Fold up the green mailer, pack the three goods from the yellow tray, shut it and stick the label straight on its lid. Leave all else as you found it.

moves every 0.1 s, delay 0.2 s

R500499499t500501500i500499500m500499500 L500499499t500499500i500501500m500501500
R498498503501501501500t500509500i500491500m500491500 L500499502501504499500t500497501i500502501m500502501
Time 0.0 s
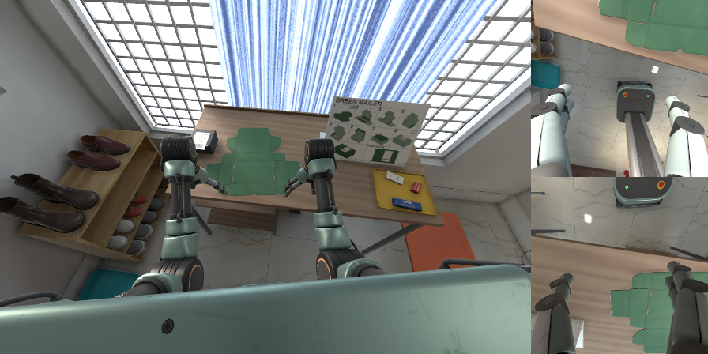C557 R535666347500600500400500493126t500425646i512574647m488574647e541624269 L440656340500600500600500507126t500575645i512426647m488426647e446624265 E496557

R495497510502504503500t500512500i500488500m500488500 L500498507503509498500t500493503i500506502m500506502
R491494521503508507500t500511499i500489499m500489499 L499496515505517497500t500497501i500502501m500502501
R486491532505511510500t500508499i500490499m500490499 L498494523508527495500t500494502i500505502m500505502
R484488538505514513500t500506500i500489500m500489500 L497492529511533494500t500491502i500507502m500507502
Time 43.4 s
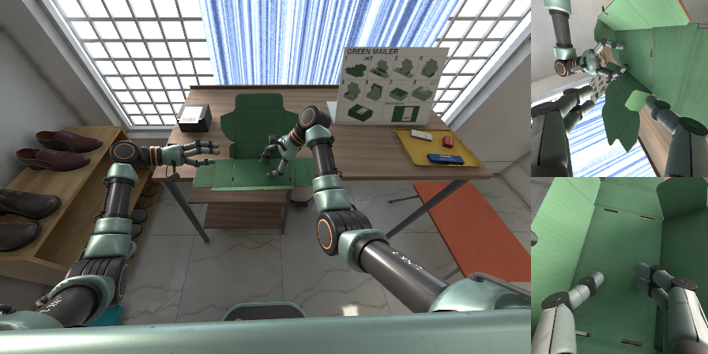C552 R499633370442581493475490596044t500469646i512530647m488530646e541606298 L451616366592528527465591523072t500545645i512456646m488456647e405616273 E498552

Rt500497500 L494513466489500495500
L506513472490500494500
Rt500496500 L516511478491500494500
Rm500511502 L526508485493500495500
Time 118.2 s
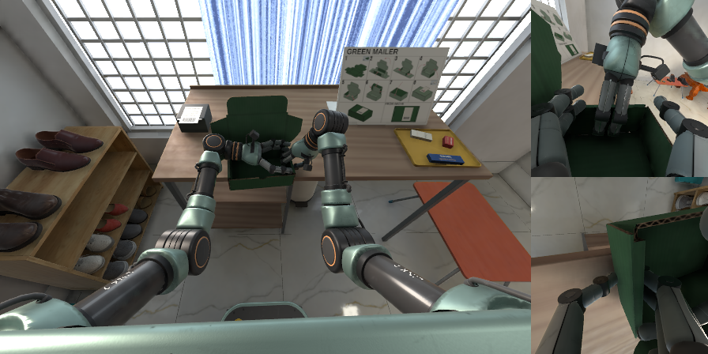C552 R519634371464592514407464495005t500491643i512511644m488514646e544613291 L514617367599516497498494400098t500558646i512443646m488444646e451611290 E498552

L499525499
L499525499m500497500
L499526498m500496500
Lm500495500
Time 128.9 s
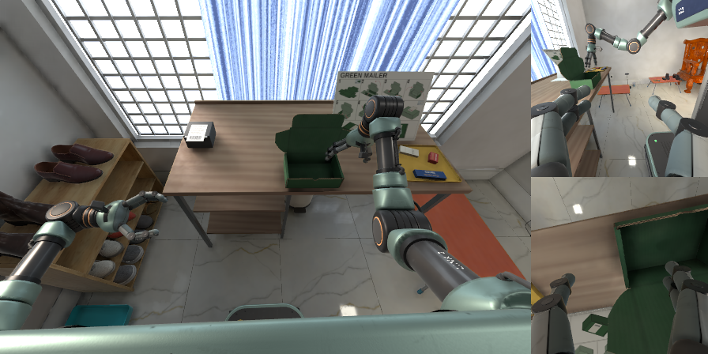C552 R575633380496598518401493513126t500427646i512571647m488571647e575606296 L420625319600503505504514401079t500549646i512454646m488453647e378605240 E498552

R547508454497512502500 Lt500502500i500504500m500504500
R548508453496512501500 Lt500502500i500502500
R547507453494512501500 Lt500498500i500502500m500502500
R546507453493512501500 Lt500489500i500506500m500506500
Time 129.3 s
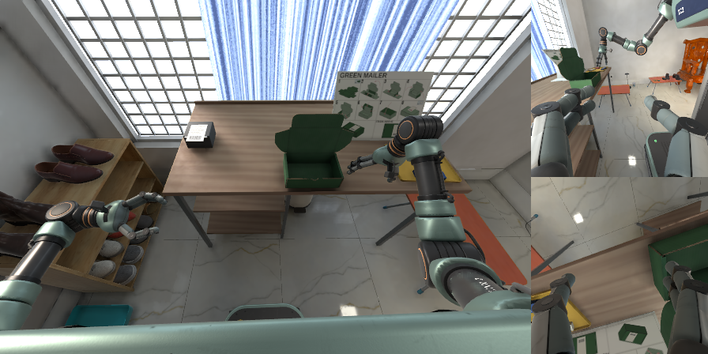C552 R594636361496598517405491529126t500427646i512571647m488571647e597609278 L420625319600504505504514401069t500545646i512458646m488458647e377605241 E498552

R546506453493512500500 Lt500499500i500501500m500501500
R544505455492511499500 Lt500500499i500498500m500499500
R537504463492509498500 Lt500502500
R527503473494507498500
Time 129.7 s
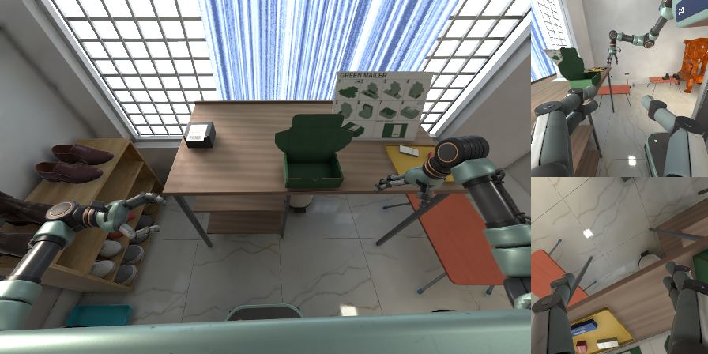C552 R614640341498600509412494546126t500427646i512571647m488571647e621594257 L420625319600504505504514401061t500540646i512462646m488462647e377605241 E498552

R516501483497505499500 Lm500499500
R507499492
hold
R500499499
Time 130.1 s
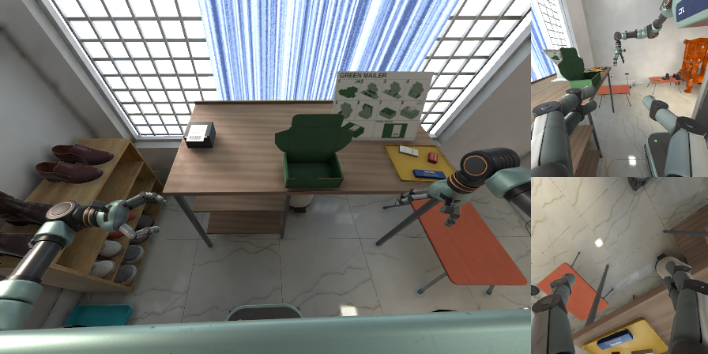C552 R626642329500600501417500556126t500427646i512571647m488571647e631577249 L420625319600504505504514401066t500542646i512459646m488460647e377605241 E498552

hold
B500498501
B499492505
B497483511
B495472518
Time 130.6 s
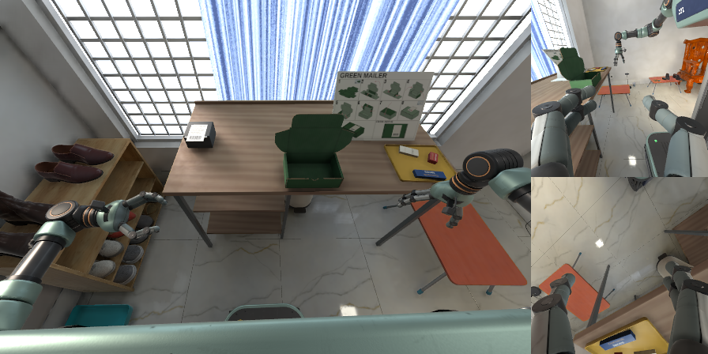C552 R626641328500600500418500557126t500427646i512571647m488571647e631576249 L420625319600503505504514401066t500542646i512459646m488459647e378605241 E498552

B494463523
B493454528
B493448532
B492441537
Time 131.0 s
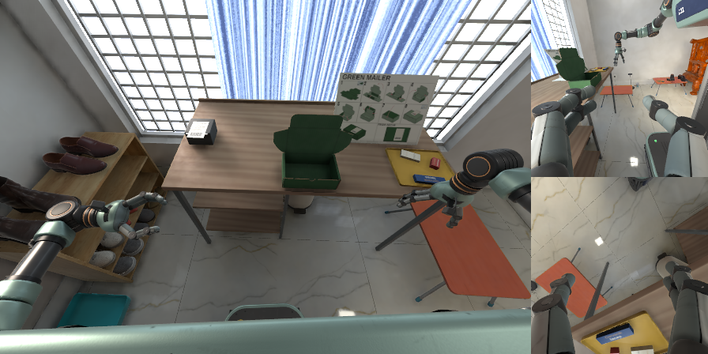C552 R627641328501600501418500557126t500427646i512571647m488571647e630576248 L420625319600503505504514401066t500542646i512459646m488459647e376605242 E498552

B492437541
B491434542
B491431543
B491430544
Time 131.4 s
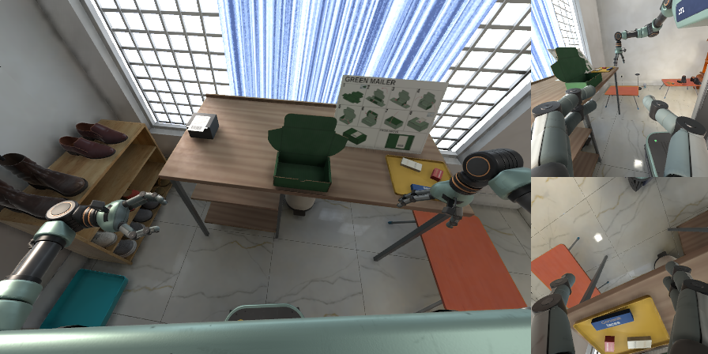C552 R626641329500600500417500557126t500427646i512571647m488571647e628576247 L420625319600503505504514401066t500542646i512459646m488459647e375605243 E498552

B492432543
B492435541
B492440538
B493445535
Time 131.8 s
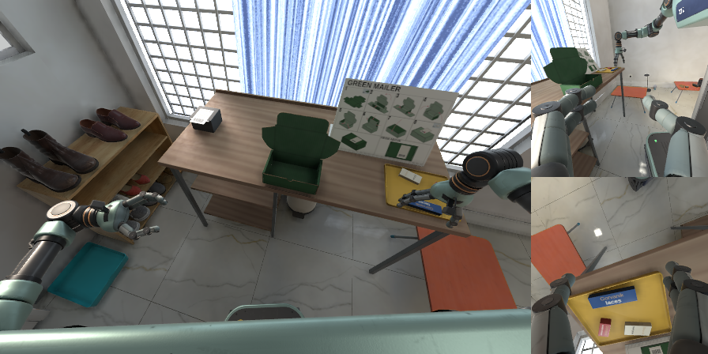C552 R626642329500600501417500556126t500427646i512571647m488571647e627576248 L419625320600504505504514401066t500542646i512459646m488459647e374605244 E498552

B493449533
B494457528
B495467521
B496475516
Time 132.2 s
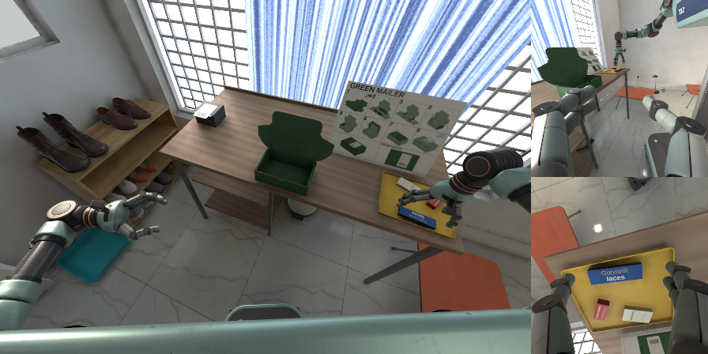C552 R626642329500600500417500556126t500427646i512571647m488571647e629576248 L419625319600504505504514401066t500542646i512459646m488459647e375605243 E498552

B497485510
hold
hold
hold
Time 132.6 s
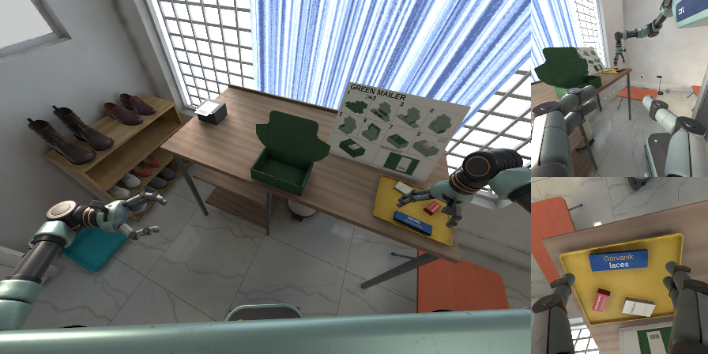C552 R626642329500600500417500556126t500427646i512571647m488571647e630576249 L419625319600504505504514401066t500542646i512459646m488459647e376605241 E498552

hold
hold
Rt500499500i500501500m500501500
R501504499t500496499i500504499m500504499
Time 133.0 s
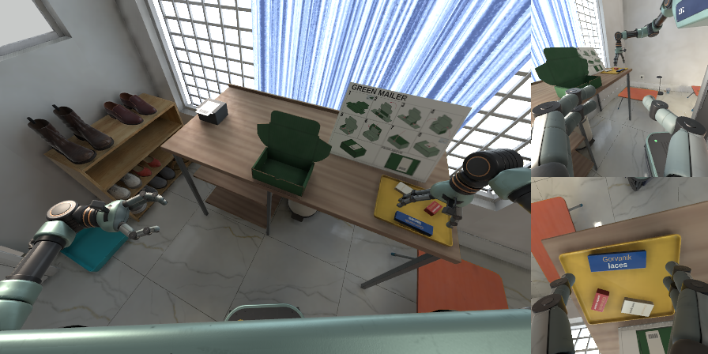C552 R626641328500600500417500557126t500427646i512571647m488571647e632576249 L420625319600503505504514401066t500542646i512459646m488459647e378605241 E498552

R500510498500499500500
R500518498500498501500
R501524498500498501500
R502525499
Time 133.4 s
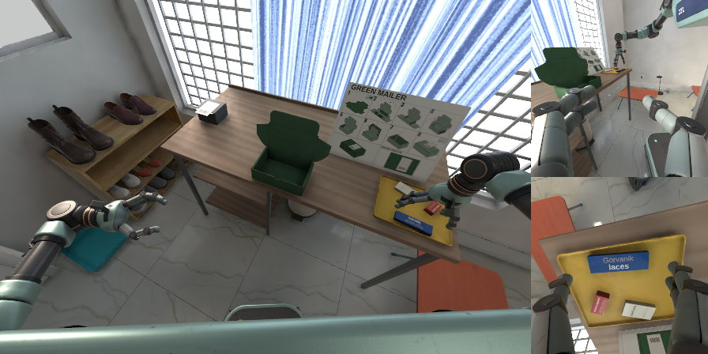C552 R626645328500600500417500556126t500424645i512575646m488574646e630578249 L420625319600504505504514401066t500542646i512459646m488459647e377605241 E498552

R501523499
R500518499
R499513499
R499508499
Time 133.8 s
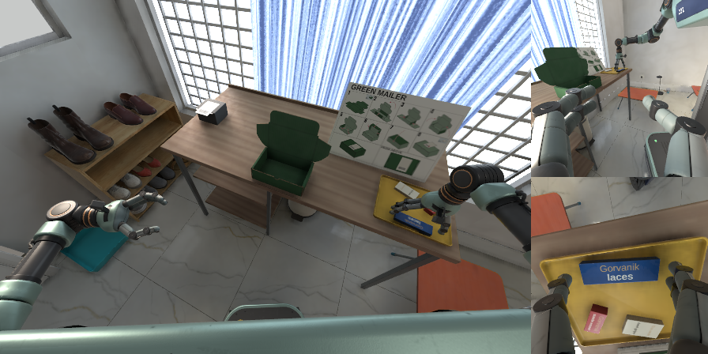C552 R627655328499600500416499555126t500423645i512575646m488575646e626588249 L420625319600504505504514401066t500542646i512459646m488459647e377605241 E498552

R500505499
hold
hold
Rt500501500
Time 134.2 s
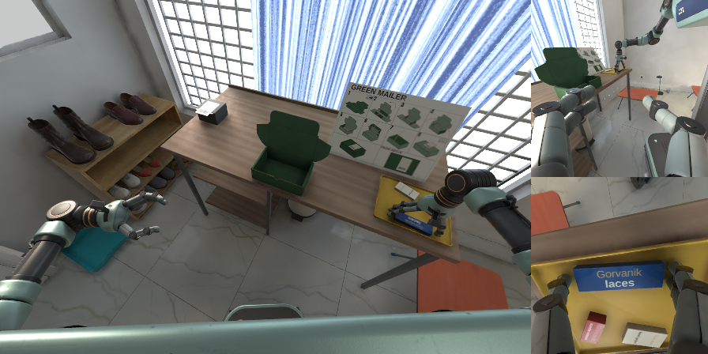C552 R627658328499600500416499554126t500423645i512575646m488575646e624592249 L420625319600504505504514401066t500542646i512459646m488459647e378605241 E498552

hold
Rt500507501i500496501m500494501
Rt500515501i500488501m500486501
Ri500489501m500486501
Rt500513501i500487500m500494500
Rt500504501i500495500m500494500
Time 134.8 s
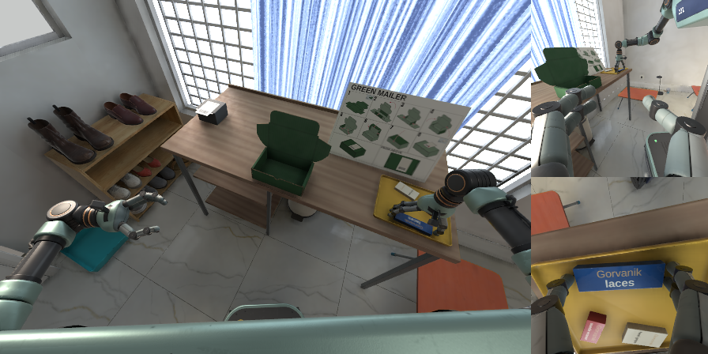C552 R627658328500600500416499554122t500429644i512569646m488568646e624592249 L420625319600503505504514401066t500542646i512459646m488459647e378605241 E498552

Rt500497501i500494500m500499500
Rt500501502i500497501m500496501
Rt500507503i500496502m500494502
Rt500511503i500494502m500493502
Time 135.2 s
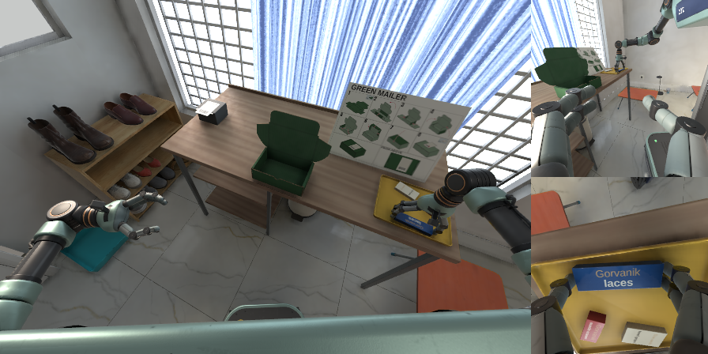C552 R627658328500600500416500554115t500431645i512564646m488564646e624592249 L420625319600503505504514401066t500542646i512459646m488459647e378605241 E498552

hold
Rt500511502i500492501m500491501
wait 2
R501499499
R500493499
R497482501501500500500i500492502m500491502
R492473503503500500500
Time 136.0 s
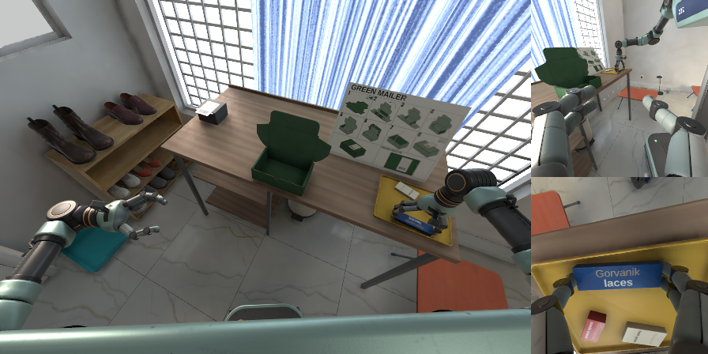C552 R627658328500600500416500554112t500433646i512563646m488562646e624592249 L420625319600503505504514401066t500542646i512459646m488459647e378605241 E498552

R481469510505500499500
R469470518508500498500
R457475525510501497500
R450479529511501497500
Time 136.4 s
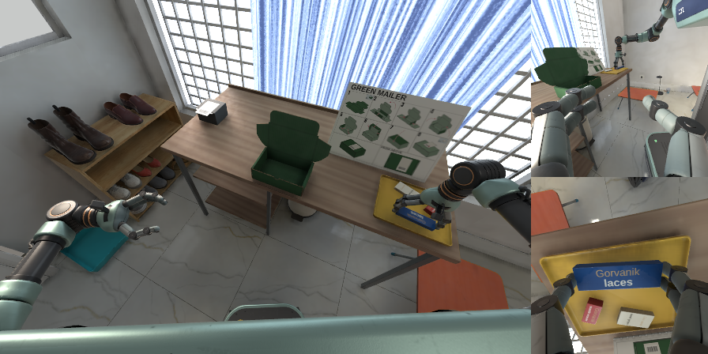C552 R623648331500600504416498554112t500434646i512562647m488562647e627585249 L420625319600504505504514401066t500542646i512459646m488459647e377605241 E498552

R447482531510501497500
R445483532508500497500
R445485532506499498500
R445487531505499498500
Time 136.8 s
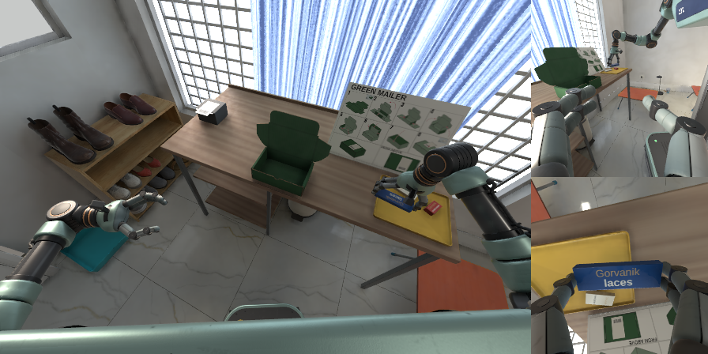C552 R603639343505598519417494555112t500433646i512562647m488562647e615602257 L420625319600504505504514401066t500542646i512459646m488459647e377605241 E498552

R443489530504499498500
R443491528502499499500
R441493527500498499500
R442496525498497499500
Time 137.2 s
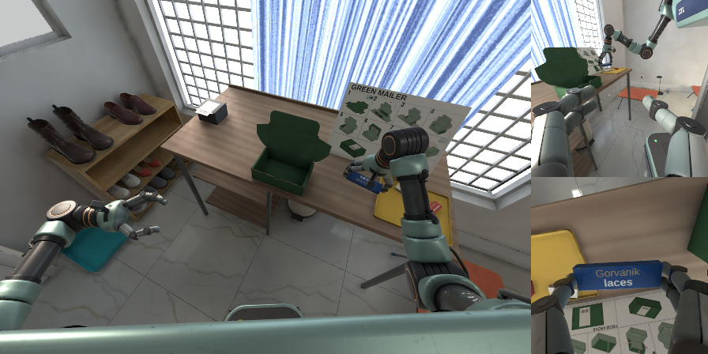C552 R580634357508596526416492553112t500433646i512562647m488562647e584618274 L420625319600504505504514401066t500542646i512459646m488459647e378605241 E498552

R440498524496497500500
R440500522495497501500
R439503519493496502500
R438506516491496503500
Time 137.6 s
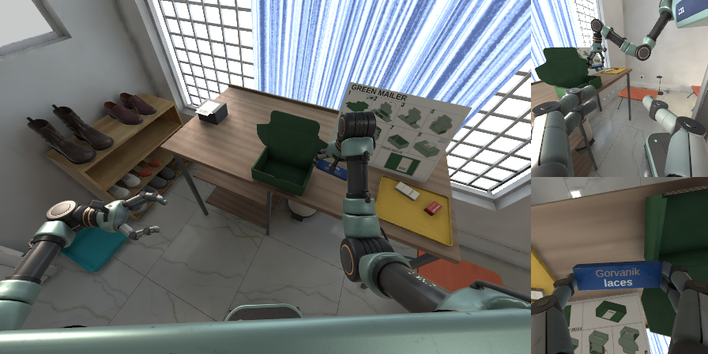C552 R554632369507597523414494550112t500434646i512562647m488562647e552616287 L420625319600503505504514401066t500542646i512459646m488459647e378605240 E498552

R442508511490496503500
R446509508489496503500
R460508504491497503500
R473506501494497503500
